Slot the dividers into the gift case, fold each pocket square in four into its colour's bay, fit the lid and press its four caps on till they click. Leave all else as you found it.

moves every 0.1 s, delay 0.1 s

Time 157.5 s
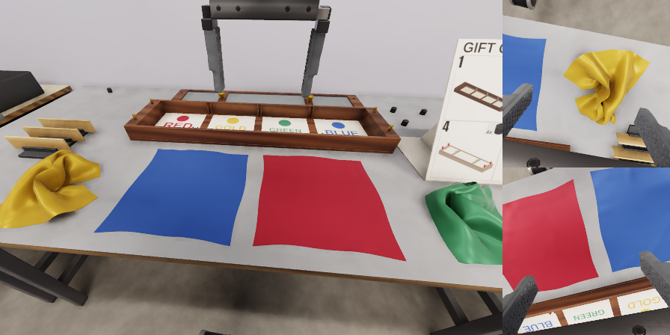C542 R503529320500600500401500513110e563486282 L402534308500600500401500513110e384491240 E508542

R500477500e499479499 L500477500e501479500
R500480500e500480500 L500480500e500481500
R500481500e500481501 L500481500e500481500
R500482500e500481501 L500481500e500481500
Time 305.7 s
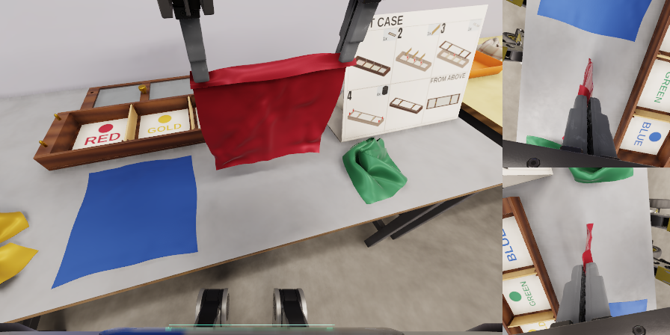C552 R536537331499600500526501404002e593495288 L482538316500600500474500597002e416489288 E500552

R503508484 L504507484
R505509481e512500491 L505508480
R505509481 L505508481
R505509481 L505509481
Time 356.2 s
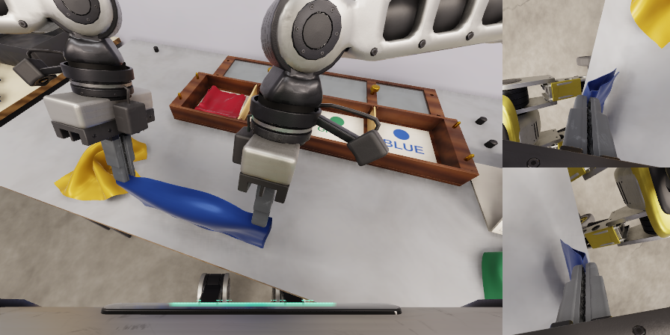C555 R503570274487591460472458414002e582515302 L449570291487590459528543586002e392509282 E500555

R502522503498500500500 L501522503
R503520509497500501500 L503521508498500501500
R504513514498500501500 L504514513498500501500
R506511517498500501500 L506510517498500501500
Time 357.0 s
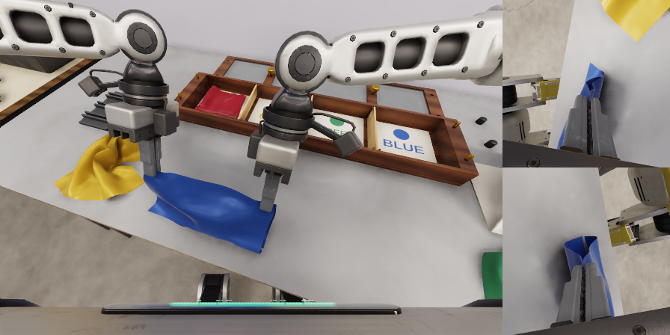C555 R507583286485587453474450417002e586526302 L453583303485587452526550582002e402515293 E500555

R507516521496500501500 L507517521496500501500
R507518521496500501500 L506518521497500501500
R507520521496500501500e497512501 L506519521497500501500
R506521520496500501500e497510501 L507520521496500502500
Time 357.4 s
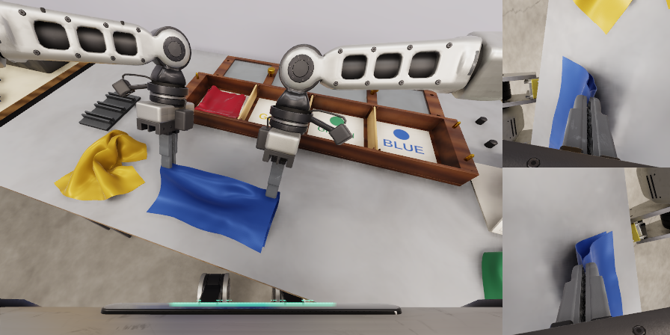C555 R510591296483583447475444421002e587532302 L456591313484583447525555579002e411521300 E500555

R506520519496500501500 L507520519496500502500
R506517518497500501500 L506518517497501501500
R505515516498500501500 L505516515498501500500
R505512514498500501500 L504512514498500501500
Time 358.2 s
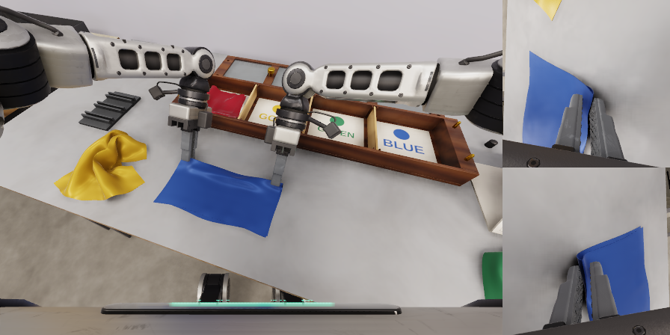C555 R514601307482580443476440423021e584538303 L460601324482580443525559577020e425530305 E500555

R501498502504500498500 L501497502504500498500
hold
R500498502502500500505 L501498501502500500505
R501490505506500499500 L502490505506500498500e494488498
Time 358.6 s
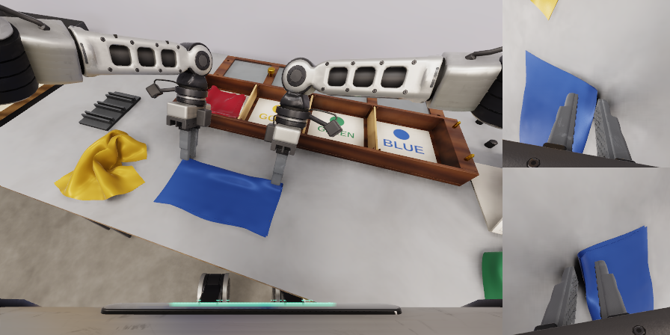C555 R514600308484583447475444421025e584537303 L460600325483583447525556579024e423529305 E500555

R503481509511500497505 L503481510511500497506e490479496
R504477511513500496500 L503477512513500496500
R504478511512500496500 L503478511512500496500
R502486507507500497500 L502486507507500497500
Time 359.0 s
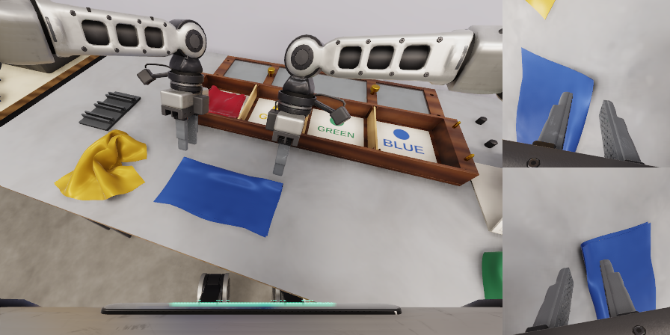C555 R516591312488592462472460412030e586528302 L462591330488592463528539588030e418520302 E500555

L501496502502500499500
R500500500500500500500
R500500500
R499500500500499500500 L500500498500499500500
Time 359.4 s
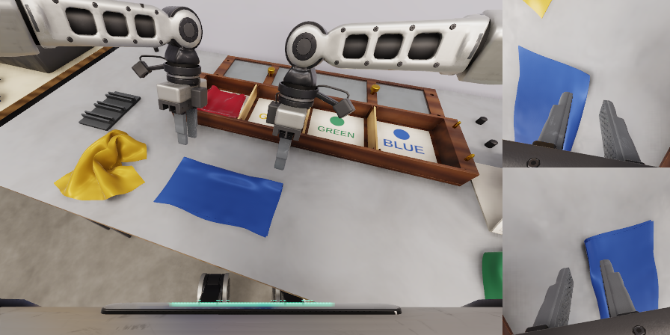C555 R516590313489593464472463412030e586527302 L462590330489593464528537588030e417519302 E500555

R497500501502494501500e495496502 L500501492503493500500
R495500501504488503503 L499501486505487501503
R494500501504485503500 L498500483506485501500
R494501501504485503500 L499500482506485501500e481491489
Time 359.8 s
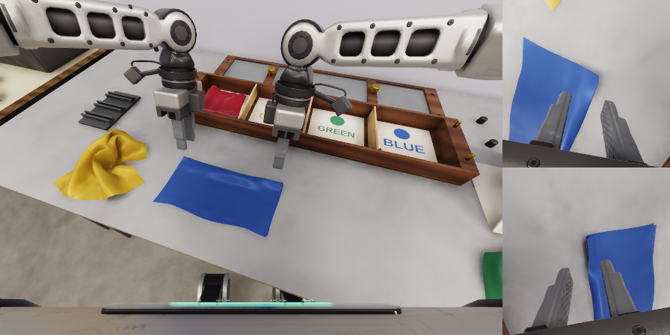C555 R514589313491594467487466407033e584526303 L462590325493595469513531594033e411518299 E500555

R493500501504485503500 L499501482506485501500e483490489
R493500501504485503500 L499501483506485501500
R494500502505485503500 L499501483506484501500
R494500502505485503503 L499501483506484501503
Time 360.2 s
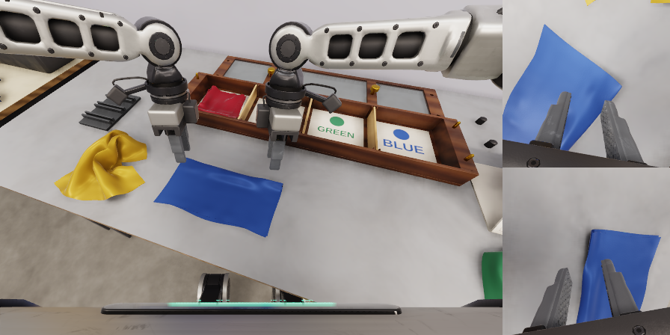C555 R511590314494596471510472405033e581526304 L461591317498597477490522597033e404515294 E500555

R493500501504485503500 L499500483506485501500
R493500501504485503500 L499500483506485501500
R493500502505485504500 L499501483506484501500
R493500501504485504500 L498501483506484501500
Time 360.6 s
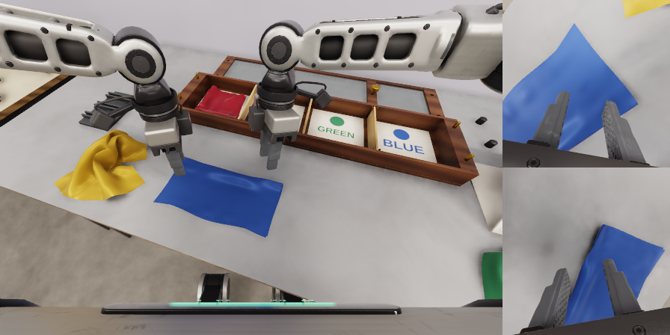C555 R508590315495597476534479408036e579527305 L461591309500599487467512594036e398513289 E500555

R493500501504485503500 L498501483506485501500e492493491
R493500502504486503504 L499500483506485501504
R492501501505486503500 L501501484506485501500
R490502501505485503500e493498502 L503502485506484501500
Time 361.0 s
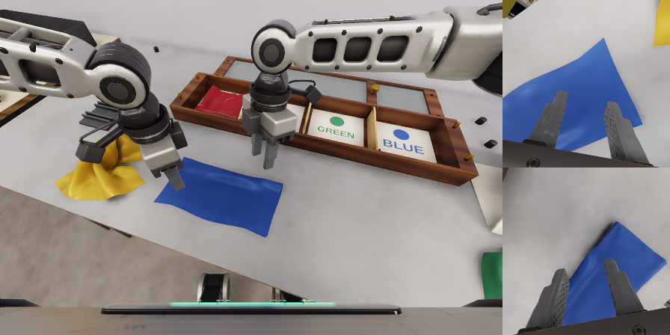C555 R505590315495598482554487417040e576527306 L460591302501600497446503584040e395510286 E500555

R489503501503485502500e489498503 L507503486504484500500
R488503501502485502500 L510503487503484499500
R486504501502484502500 L512503488502484499500
R484505501503484502500 L514504488502485498500
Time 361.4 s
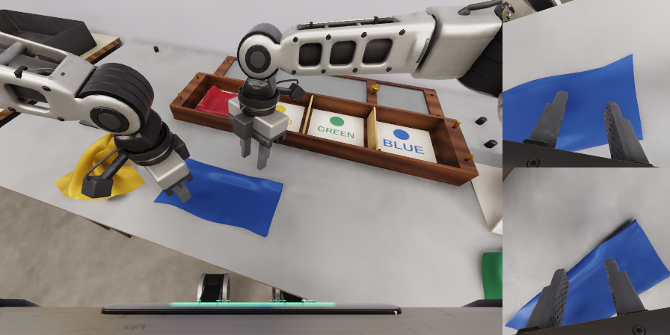C555 R499592315496599484573492432040e571528307 L464592296501600503427499569040e397510288 E500555

R484506501503485502500 L515505489502484498500
R484506500503485502500 L516505489502484498500e517499512
R484505500502484501500 L516504490502484498500
R484505500502484501500 L516504490502484498500
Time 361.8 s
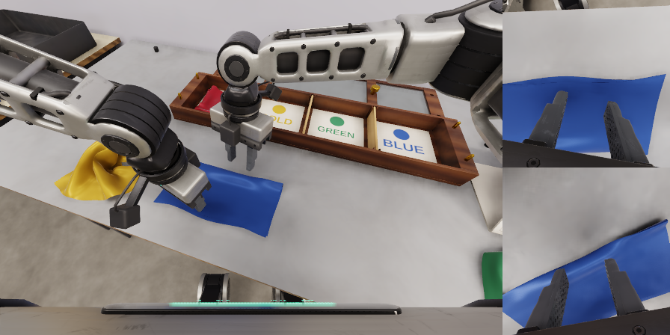C555 R492594316497599487587497452040e564529308 L471594292503600507413499549040e404510293 E500555

R483506501503485502500 L516505489502484498500
R485506501503486502500 L515504490502485499500
R491503500501491501500 L509502494501491499500
hold
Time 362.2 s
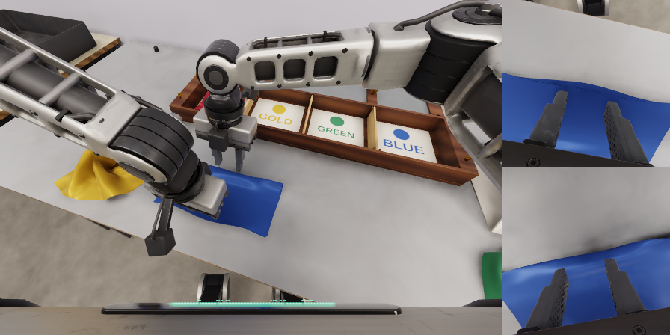C555 R486596316497599490595500470040e558531309 L477596288503599510405500531040e412512298 E500555

hold
hold
R500505499 L500505502
R499510497 L500510503
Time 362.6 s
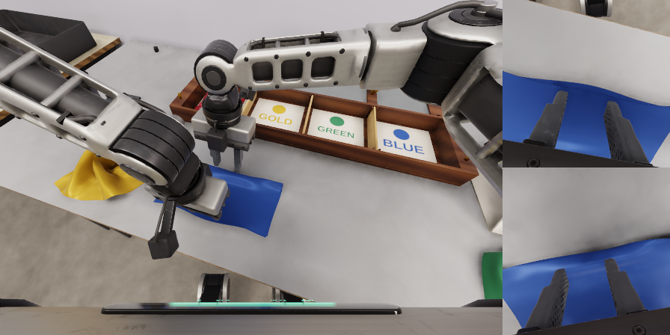C555 R486597316497599490595500470040e558532309 L477597288503599510405500531040e411512298 E500555

R499513496e498502500 L501512504
R499512497501500500500e498502500 L501512504
R499509498 L500510502
R500507499 L500507500
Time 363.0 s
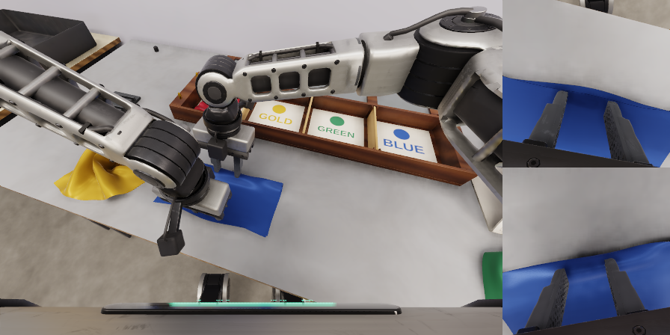C555 R486602314497599490595500470040e557533308 L477602289503599510405500531040e412516299 E500555

R500506500 L500506500
R500506500 L500506500
R500504500
hold
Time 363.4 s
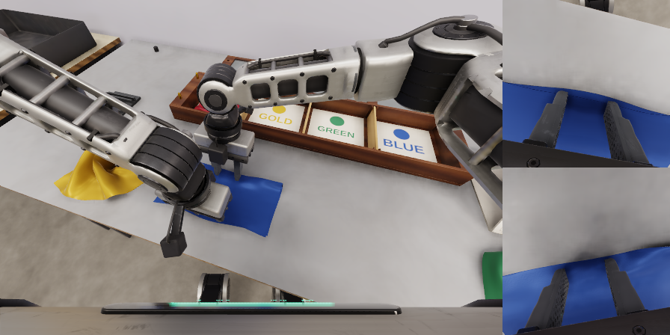C555 R486604314497599490595500470040e557534309 L477603289503599510405500531040e413517300 E500555

R500502500500500500493 L500502500500500500493
hold
hold
hold
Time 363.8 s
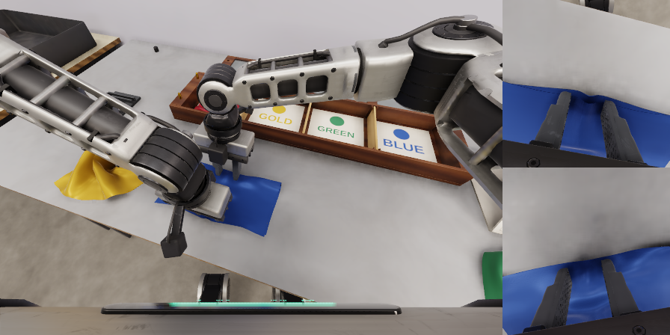C555 R486603314497600491595500470034e557534309 L477603289503599510405500531034e413517300 E500555

R500502500499500500495 L500502500500500500494
hold
R501502500500500500500
R501502500500500500493 L500502500500500500494
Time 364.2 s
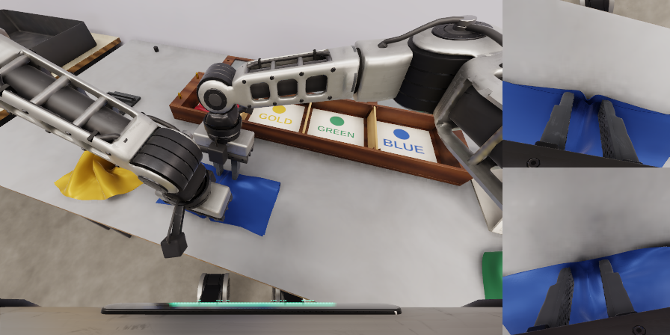C555 R486603314497599490595500470029e557534309 L478603289503599510405500531028e413517300 E500555

hold
hold
R500502500500500500494 L500502500500500500494
hold
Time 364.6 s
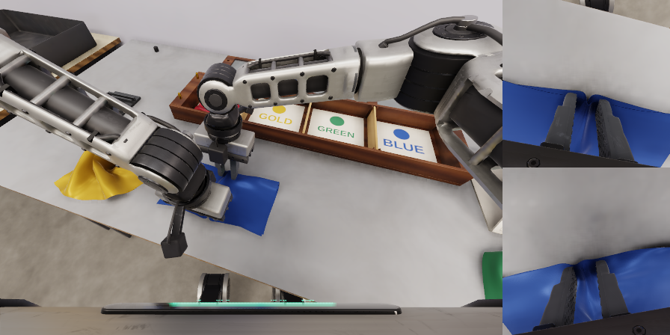C555 R486603314497599490595500469017e557534309 L478603289503599510405500531017e413517300 E500555

hold
R500502500500500500494 L499502500499500500494
hold
hold
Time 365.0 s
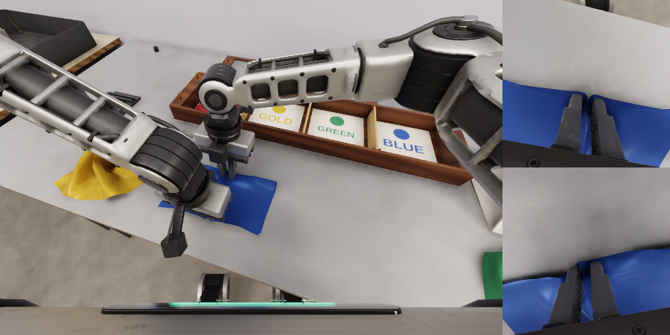C555 R486603314497599490595500469011e557534309 L478603289504599510405500531011e413517300 E500555

hold
R500502500500500500496 L499502500500500500496
hold
hold
hold
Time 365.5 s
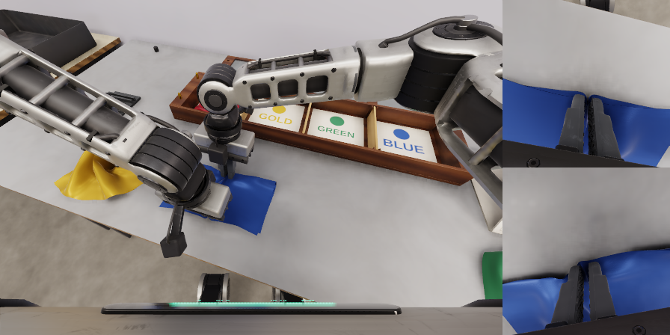C555 R486603314497600491595500469008e557534309 L478603289504599510405500531007e413517300 E500555

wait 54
R500497501 L500498499
R500493501 L500494499
R500490500 L500491500500500501495e501490499
R500489500 L499489500e500489498
R500489500500500500495 L500489500e498491498
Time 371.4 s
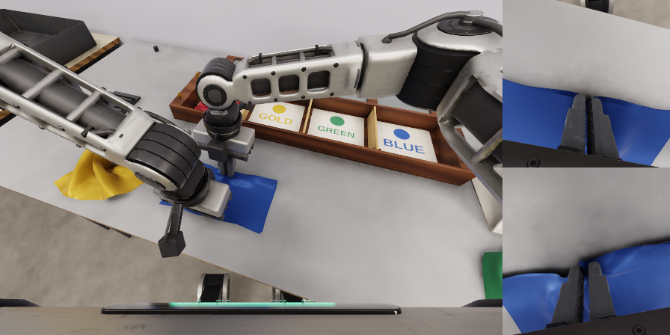C555 R486600314497599490595500469005e558532309 L478600289503599510405500531004e413514299 E500555

R500489500 L500489501e497492497
R501483503 L501483504e496488495
R503476507 L503476507e495486494
R503473509 L503473509e495485493
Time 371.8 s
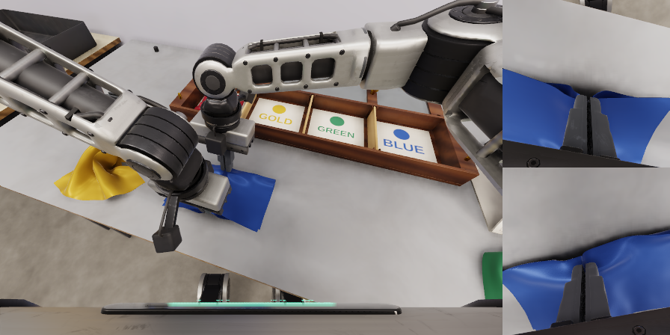C555 R486594315497600491595500469002e558528309 L478594290503599510405500531002e411509297 E500555

R503474509 L503474509e495483492
R503473509 L503474509
R503473509 L503473508
R502473508 L503473508
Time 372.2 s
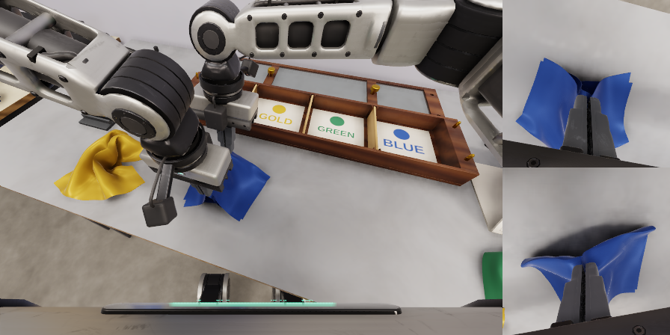C555 R487581319497599491595500469002e559523308 L479581294503599510405500531002e409502293 E500555

R502474508 L503474509
R503474509 L503473509
R503475508e499485498 L502475508
R502485504 L501485505
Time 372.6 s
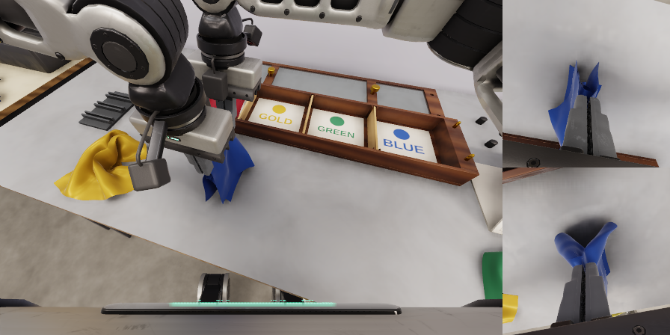C555 R488570323497599490595500469002e559517307 L480569298503599510405500531002e408498291 E500555

R500495501
hold
hold
hold
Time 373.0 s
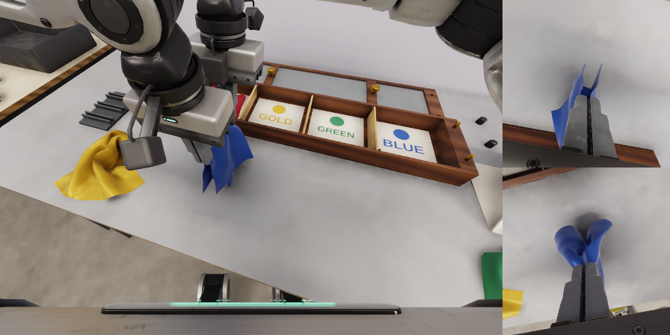C555 R489567324497599490595500469002e559516307 L481567299503599510405499531002e408498290 E500555

hold
hold
hold
L500501500
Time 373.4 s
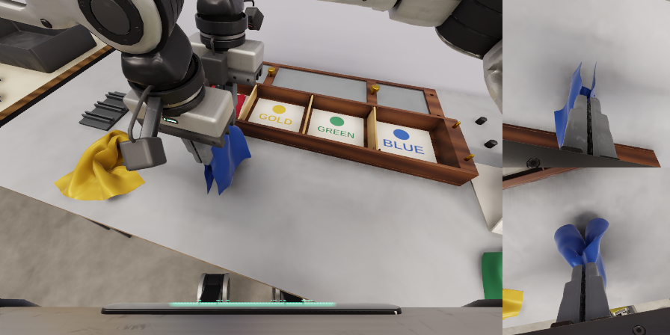C555 R489567324497599490595500469002e559516307 L481567299503599510405499531002e408498291 E500555

hold
hold
hold
hold
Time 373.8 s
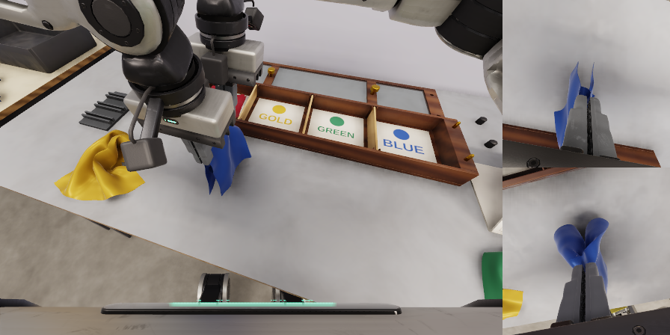C555 R489567324497599490595500469002e559516307 L481568299503599510405499531002e408498291 E500555

hold
hold
hold
hold
R500485500 L500484500
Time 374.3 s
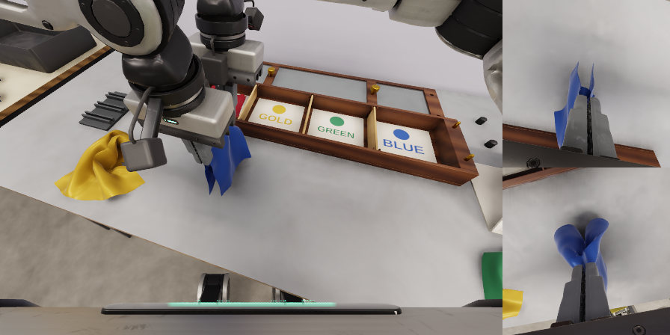C555 R489567324497599490595500469002e559516307 L481568299503599510405499531002e408498291 E500555

R500469500 L500467500500500499500
R500462500 L501461500e497484488
R500466500 L500466500e500485489
R500480500 L500479500
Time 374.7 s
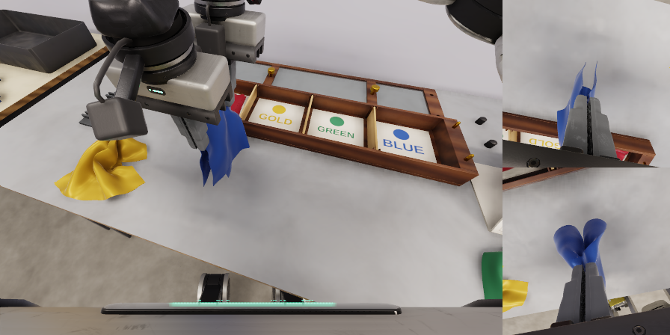C555 R489555324497600491595500469002e558510306 L481554299504599510405500531002e407492286 E500555

R500494500
R500499500
hold
hold
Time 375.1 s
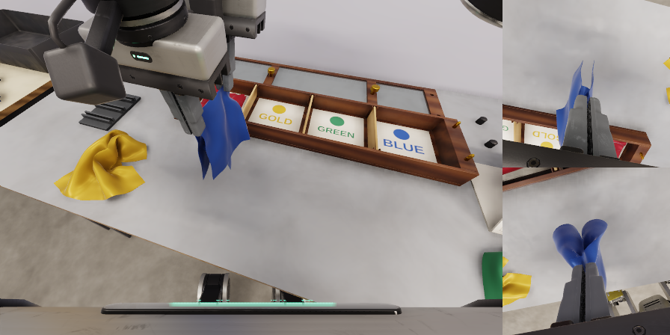C555 R489551324497599490595500469002e558509306 L481551299504599510405500531002e407491285 E500555

B498500494
B493500479
L501500499 B487500462
R502500499 B482501448
